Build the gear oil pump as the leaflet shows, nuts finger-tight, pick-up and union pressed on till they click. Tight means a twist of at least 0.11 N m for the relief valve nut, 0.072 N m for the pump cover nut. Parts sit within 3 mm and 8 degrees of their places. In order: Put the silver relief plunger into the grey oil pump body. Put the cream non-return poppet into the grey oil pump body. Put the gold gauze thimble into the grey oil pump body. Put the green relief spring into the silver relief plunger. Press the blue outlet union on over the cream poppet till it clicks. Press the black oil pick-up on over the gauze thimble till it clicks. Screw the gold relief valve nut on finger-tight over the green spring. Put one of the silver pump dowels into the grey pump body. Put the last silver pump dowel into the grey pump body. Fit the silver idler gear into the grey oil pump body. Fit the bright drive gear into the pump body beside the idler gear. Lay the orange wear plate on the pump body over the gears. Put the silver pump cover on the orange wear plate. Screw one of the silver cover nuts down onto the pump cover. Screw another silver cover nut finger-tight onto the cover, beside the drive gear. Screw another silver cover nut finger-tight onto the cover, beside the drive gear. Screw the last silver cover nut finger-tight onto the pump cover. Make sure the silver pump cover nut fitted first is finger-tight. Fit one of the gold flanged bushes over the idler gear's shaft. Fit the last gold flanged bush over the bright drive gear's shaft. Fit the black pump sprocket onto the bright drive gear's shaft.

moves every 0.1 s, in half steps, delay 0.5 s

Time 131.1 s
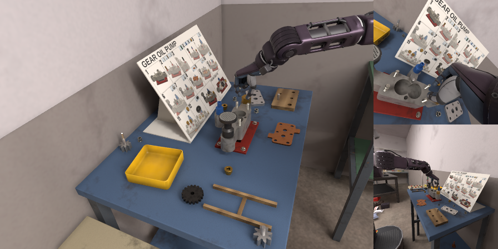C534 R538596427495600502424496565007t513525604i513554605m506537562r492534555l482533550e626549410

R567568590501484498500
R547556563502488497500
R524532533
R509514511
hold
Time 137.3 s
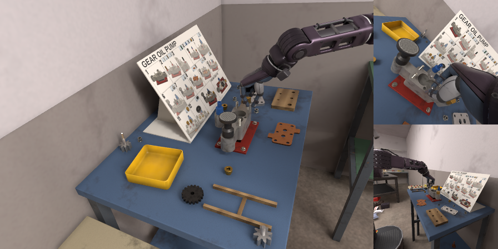C534 R537598415500600499409501542000t513530604i514547605m506537557r492535551l482533547e626548410

hold
hold
R503500499499500502500
R501502503498500503500
R501506503498500503500
R500508500
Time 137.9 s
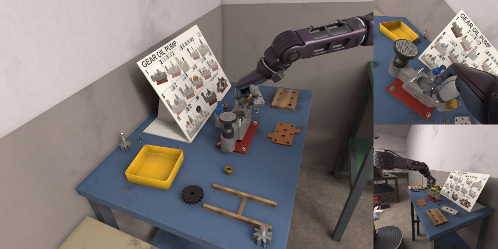C534 R535599415500600499409500542000t513530604i514547605m506537557r492535551l482533547e624549410

R501510498
R499510497
R499512497
R499512497
R501510498
R501510498
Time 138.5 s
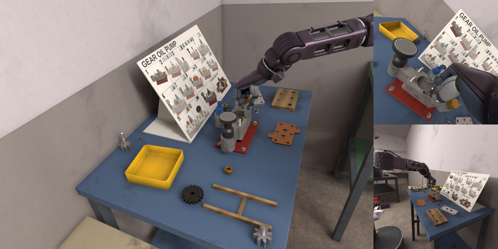C534 R535600416498600498409499542000t513530604i514547605m506537557r492535551l482533547e625549410

R501512498
R499512497
R499510497
R499510497
R501508496
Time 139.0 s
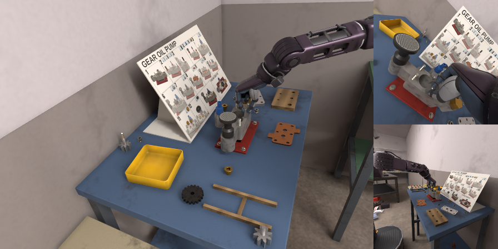C534 R535603416498600498409499542000t513530604i514547605m506537557r492535551l482533547e624550410

hold
R501500498
hold
hold
Ri500498499
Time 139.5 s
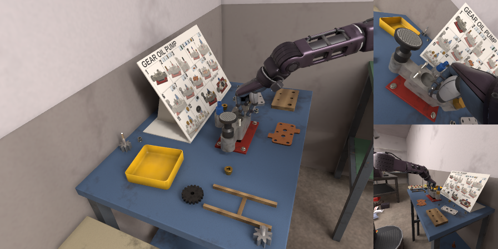C534 R535606416498600498409499542000t513530604i514547605m506537557r492535551l482533547e624551410

Rt500501500i500499500
Rt500499500i500501500
Rt500496500i500503500
Rt500496500i500504500
hold
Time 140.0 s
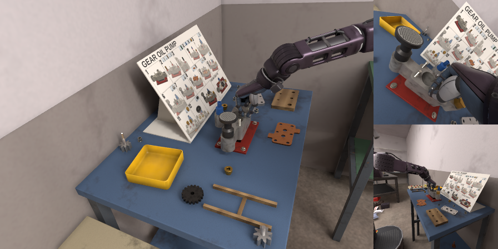C534 R535607416498600498409499542000t513530604i514547605m506537557r492535551l482533547e624551410

Ri499503500m500500502r500500502l500500501
Rt500499500i499502500m500499503r500499502
Rr500499503l500500501
Ri500501500m500500503l500500501
R499496497l500500501
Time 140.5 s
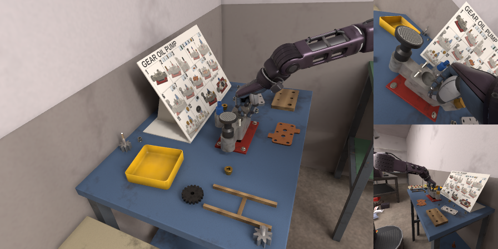C534 R535607416498600498409499542003t513527604i514550605m506537557r492535551l482533547e624551410

R501480496l500500501
R506462492500496500500r500500501l500500501
R528460466502484501500l500500501
R549468434502470501500
R536480402502460501500
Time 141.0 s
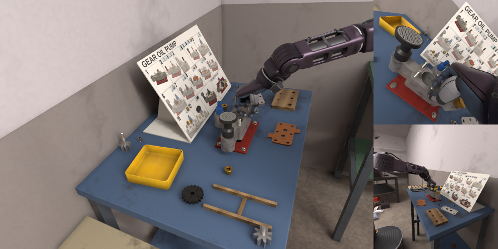C534 R535607416498600498409499542006t513526604i513553605m506536561r492534554l482533548e624551410

R510492380501456498500e499492502
R486500366499456497500
R476500362501456498500
R476500362500458500500
R479500361500456500500
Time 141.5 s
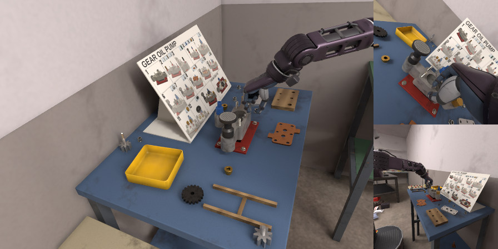C534 R541599407498600499404498529007t513526604i513553605m506537562r492534555l482533550e630549410

R479500361500456500500
R478500363500458500500e407504484
R478500363500458500500e398502476
R480506364501458498500e394504468
R480528374501460498500e398522459
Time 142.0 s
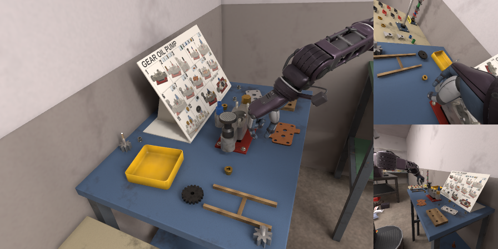C534 R538599374499600499400499492007t513526604i513553605m506537562r492534556l482533550e622549410

R480548389500464500500e412532456
R488554420499474502500
R494542455499486502500
R501524481
hold
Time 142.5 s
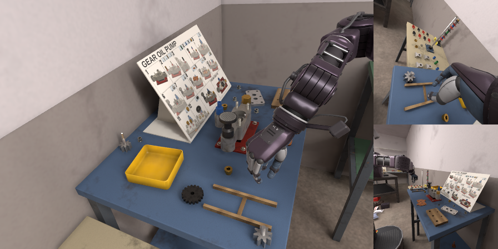C534 R532600341500600500410500456007t513526604i513553605m506537562r492534556l482533550e597551405

hold
hold
Rt500499500i500501500
Rt500496501i500506501m499500504
Rt500485502i501516502m499503518
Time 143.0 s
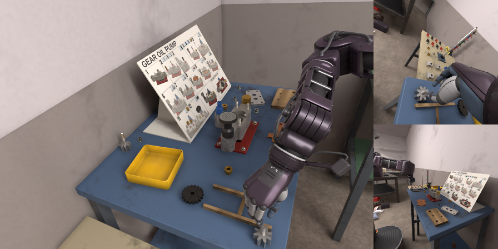C534 R530610326500600500418500443007t513526604i513553605m506537562r492534556l482533550e584558397

Rt500474501i503526501m498521536
Rt500470498i506528498m499546537
Rt500477497m500544523
Ri504510498m502532507
Rm502515500
hold
Rt500505501i500493501m500494500
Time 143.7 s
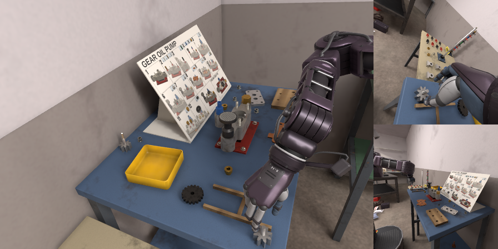C534 R530610326499600500418499443041t512507606i515575607m503546591r492534556l482533550e584558397

Rt500512501i500486501m500488500
Rt500515501i500487500m500488500
Rt500513500i500489500m500488500
Rt500512500i500488500m500488500
Rt500513500i500488500m500488500
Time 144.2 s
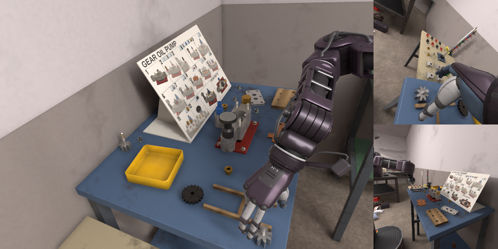C534 R530610326499600500418499443081t512489603i520589604m505589605r492534556l482533550e584558397

Rt500513500i500488500m500488500
Rt500503500i500499500m500498500
Rt501511498i500495499m500494498r500500498l500500499
Rt500503500i500497500m500497500r499500500l500500501
Rt500503500m500496500
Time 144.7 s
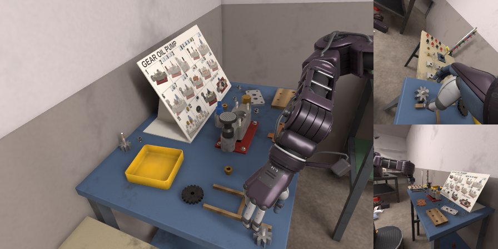C534 R530610326499600500418499443047t512509604i520568605m505569605r492534556l482533550e584558397

Rt500507498i500496499m500496499r500501500l501500500
Rt500499500i501500500m500499500r500500501l501500500
Ri500501500
Rt500496501
hold
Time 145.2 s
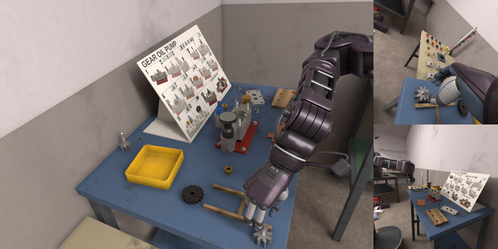C534 R530610326499600500418499443025t513521604i520559605m505559605r492534555l482533550e584558397

R499500497
R498504496
R498510496
R499518497
R499524497
R501528496
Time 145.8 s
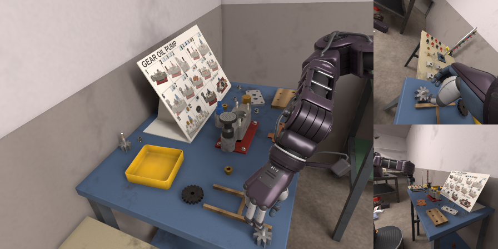C534 R530610326499600500418499443025t513521604i520558605m505558605r491534556l482533550e584558397

R501526498
R501518498
R501510498
hold
hold
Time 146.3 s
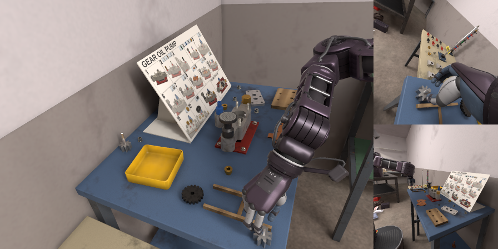C534 R530614326499600500418499443025t513521604i520558605m505558605r491534556l482533550e584560397

hold
R501500498499500497500t500504500i500496500m500495500
hold
R502500497t500504500i500496500m500495500
Rt500503500i500496500m500495500
Rt500503500i500496500m500495500
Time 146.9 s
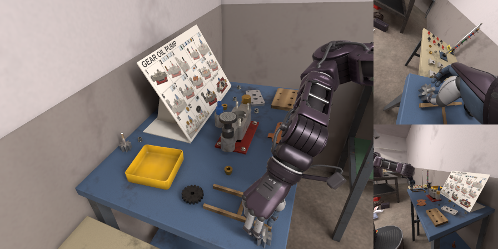C534 R530617326499600500418499443025t513521604i520558605m505558605r491534556l482533550e584563396

R499500497t500503500i500496500m500495500
Rt500503500i500496500m500495500
Rt500503500i500496500m500500499
Rt500503500i500495500m500501500
Ri500495500
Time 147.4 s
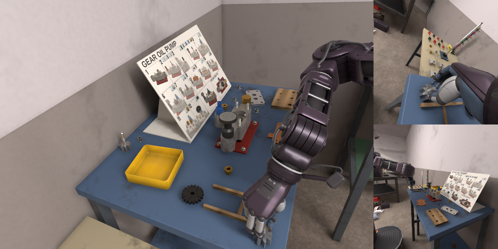C534 R530617326501600500418500443014t513525604i520553605m505551605r491534556l482533550e584563396

Rt500499500i500495500
Rt500502499i500499499m500499499r500500499
Rt500505499i499499499m500497499r500500498l500500498
Ri500499499r500500497
Rl500500498
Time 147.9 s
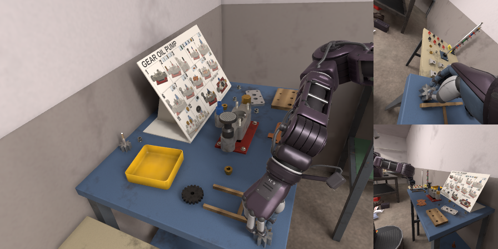C534 R530618326501600500418500443006t513529604i520546605m505548605r491534556l482533550e584563396

Rt500505499i500498499m500497499r500500498l500500498
Ri499498499m500496498r500500498l500500498
Rt500506498r500500498
Rr500501498l500501498
hold
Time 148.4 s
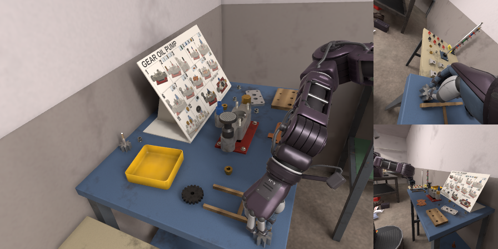C534 R530618326501600500418500443003t513530604i520544605m505548605r492534554l482533548e584563396

R501496498r500501499
R501492498r500501499
R501476503m499495498
R502452508t500506498r500501499l500500499
R505428529
R511414560500504500500t500507498i500498500r500501499
R515408589500506500500t500508498m500495498r500500499
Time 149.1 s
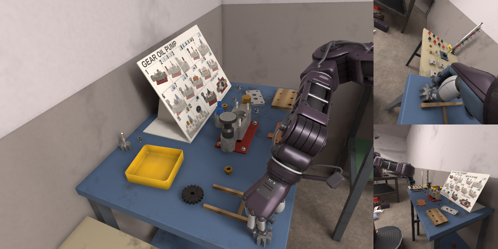C534 R530617326501600500418500443002t513531604i519544604m506548605r492534550l482534545e584563396

R518406610500506500500r500500498l500501499e593434545
R520412619500506500500i499497499m500494498
R519424620501506498500m500493497r500501499
R518444622501506498500
R518466625501506498500
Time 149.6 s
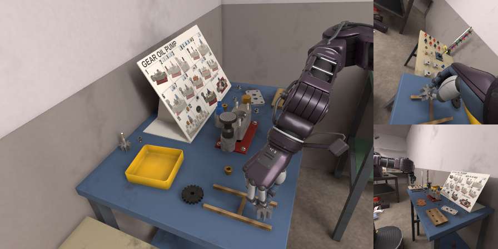C534 R531602335500600500417500444002t513531604i520543605m505548605r492536549l482534544e589554401

R518486625500506500500
R519496623500506500500
R514498624502508501500
R508498625503508499500
R487502621503508499500
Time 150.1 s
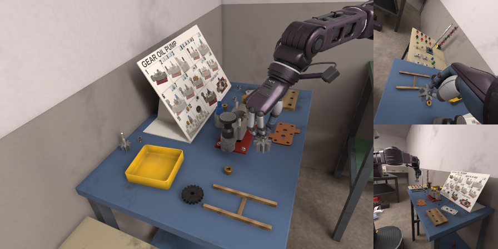C534 R536584365500600499414500448001t513531604i519543605m506548606r492536547l481535543e612543409

R451510614503508499500
R433528590503508499500
R447552551t499508497i500499499m499493496e443512496
R473560518502502501500e473510497
R493544503e491510499
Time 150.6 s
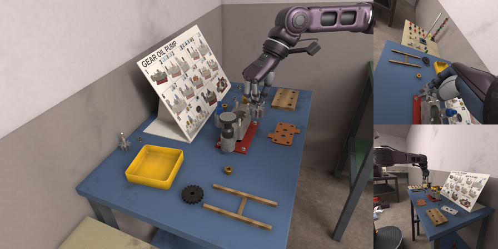C534 R539583397500600499411499454001t513531604i519543605m506548606r492536547l481535543e625545410

R502526497e500508500
R501510496e500504500
Re500502500
hold
hold
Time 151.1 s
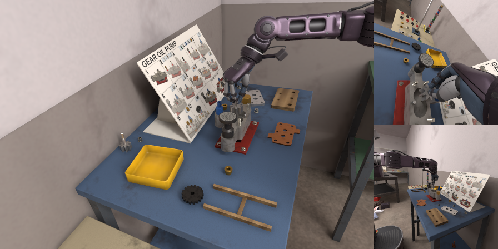C534 R529593414500600499410500457001t513531604i520543604m505547605r492536547l481535543e613547409

hold
hold
R501498496503500499500i500500501
R500500493508500498500
R499502490512500496500
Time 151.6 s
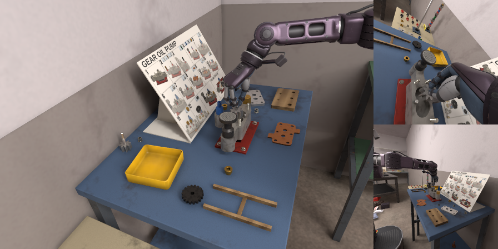C534 R529596414500600500410500457001t513531604i520543604m505547605r492536547l481535543e612548409

R499502490514500493500
R499502490516500494500
R499502490515500496500
R501504491512500496500
R502506494
R499506494
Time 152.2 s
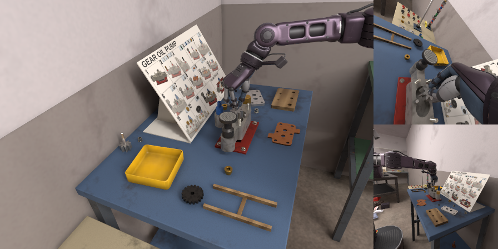C534 R528596413502600507410505458001t513531604i520543605m505548605r492536547l481535543e612548409

R498504492
R498500492496500502500
R501500498488500507500
R506502506482500509500
R508504510480500508500
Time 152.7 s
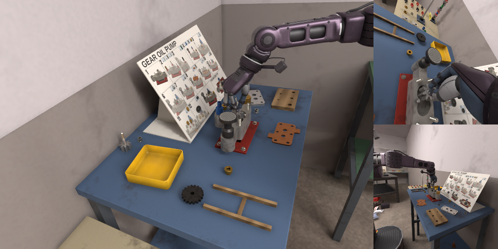C534 R529598412505599515410511458001t513532604i520543605m505548605r492536547l481535543e612547409

R506504509483500508500
R504504505488500507500
R503506499
R501508498
R502508497
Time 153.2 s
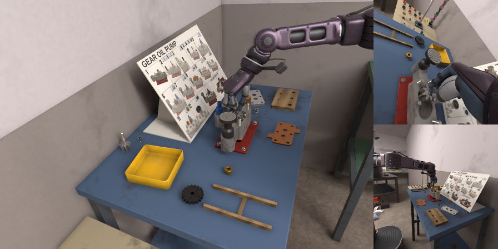C534 R528599412501600506409503458001t513532604i520543605m505548605r492536547l481535543e612549409

R501508498
R501506498
R499506497
R501506496
R502504497
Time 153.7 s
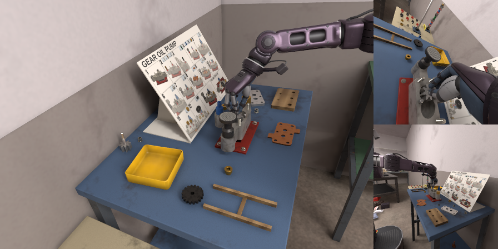C534 R529601413497600499410497458001t513532604i520543605m505548605r492536547l481535543e614551409

hold
hold
Rt498508497i500498499
hold
Rt499504499i500499500m500496499
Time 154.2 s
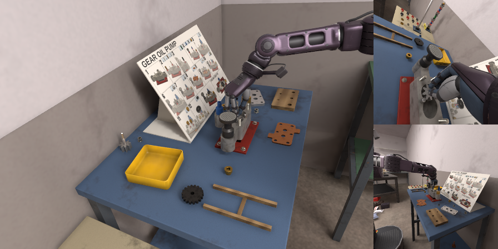C534 R529603413497600499410497458001t513532604i520543605m505548605r492536547l481535543e613552409

Rt501500500i500501501m500499500
Rt500498500i500503500m500502500
Rt500496500i500506500m500504499
Rt499493499i500509499m500508499r500500501l500500501
Rt499493500i500510500m500506500r500497503l501498503
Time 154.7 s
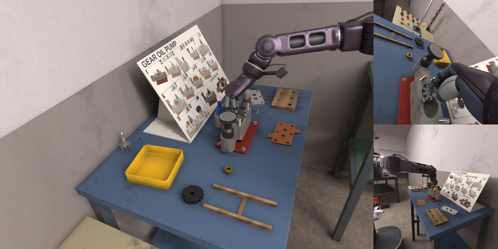C534 R529604413497600499410497458001t513531604i520542605m505548605r492536547l481535543e614552409

Rt500497500m500503500r500499503l500499503
Rr500497504l501498504
R499500497t500501500r500499505l500499503
Rl501499503
R499496497
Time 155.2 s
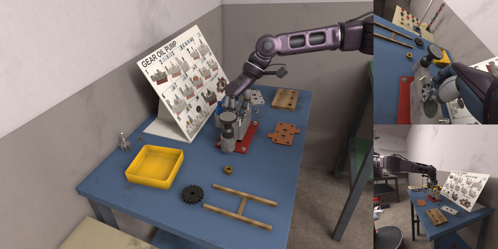C534 R529603413497600499410497458013t513526604i520549605m506554605r492536548l481535544e614552409

R501490498
R501472498l500500501
R502450497
R501432496r500500501
R499428497e501468503
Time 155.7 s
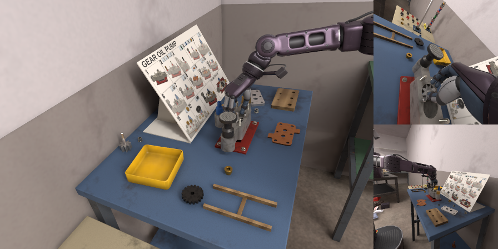C534 R529604413497600499409497458018t513524604i520554605m506555605r492533554l482533549e613552409

R499440497
R499460497
R499480497
hold
hold
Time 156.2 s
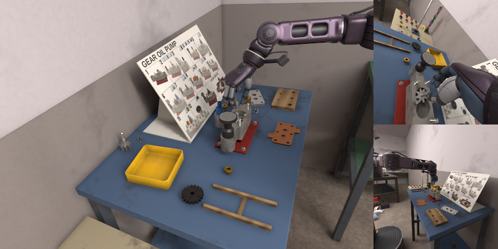C534 R529593413497600499409497458018t513524604i520555605m506555605r492533555l482533550e614549409

hold
R502498497 B500499503
B502497512
B504495524
B507492537
R496502499499500497500 B509489548
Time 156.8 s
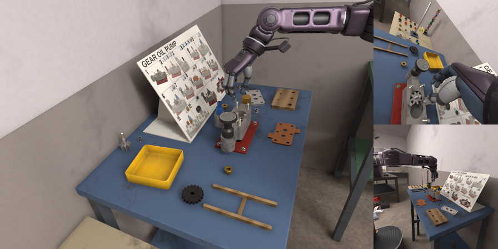C534 R529586413497600499410497458018t513524604i520555605m506555605r492533556l482533550e614545409

B511487558
R498500499 B512486566
B513485572
B514484577
B515483578
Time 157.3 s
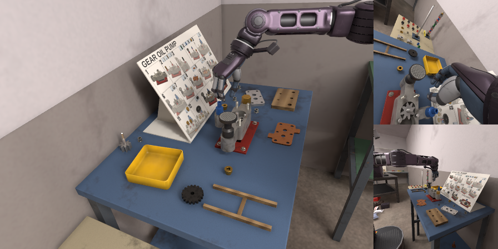C534 R518586408497600499413497450018t513524604i520555605m506555605r492533556l482533550e606545411

B515483577
B514484573
B513485569
B511487562
B509489553
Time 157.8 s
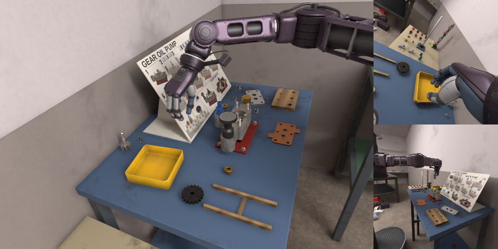C534 R487586387499600498429498429018t513524604i520555605m506555605r492533556l482533550e572545412

B507491542
B506493531
B503496518
hold
hold
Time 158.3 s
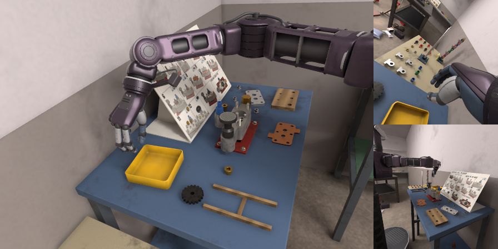C534 R463586359500600498449498414018t513524604i520555605m506555605r492533556l482533550e537545404

hold
hold
hold
R498500506500506500500t500496500i500504500m500503500
R497504515500514500500
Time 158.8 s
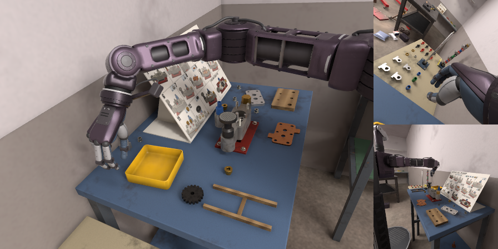C534 R457586349500600498456498410018t513524604i520555605m506555605r492533556l482533550e525545399

R489510538500530500500i500503500
R480518563500548500500
R474524583500564500500
R470528593503572499500
R469528594503574499500
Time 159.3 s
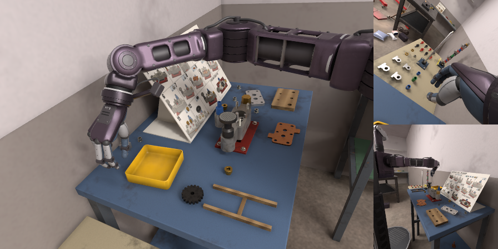C534 R457586350499600498454498411021t513522604i520556605m506557605r492533556l482533550e526545399

R467528593502574501500
R469530594500574500500e506500506
R468530596500574500500e497498501
R468528596503574499500
R467528593503574499500
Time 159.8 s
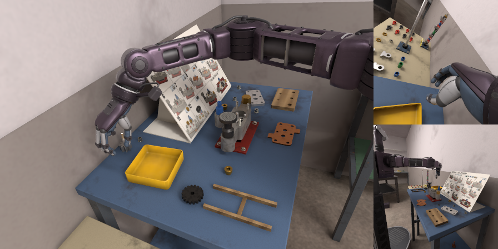C534 R451592368500600499418499443025t513520604i520558605m506558605r492533556l482533550e531546404

R469524587503570499500
R474522576502562501500
R482516553502544501500
R491508528503524499500
R497502512503510499500
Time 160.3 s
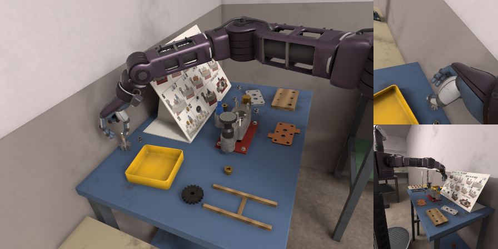C534 R442599393500600499400500503025t513520604i520558605m506558605r492533556l482533550e532547405

Rm499504501
Rm499505501
Rm499507501
Rm499508501
R499504504m499509501
